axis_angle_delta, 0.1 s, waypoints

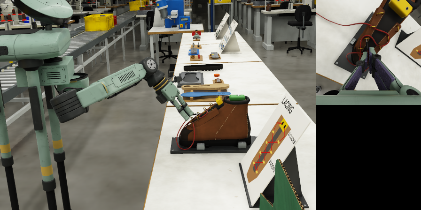R 679 -151 140, 61 -8 -79, 31 -89 33, 2. Base. Camera 463 -1659 647, 7 95 -29, 100 -8 -5

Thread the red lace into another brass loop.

position: 0.7 0.0 -0.3; rotation: 0.01 0.97 -0.25 0.4; gripper: 0.0
base: 0.0 0.0 0.0
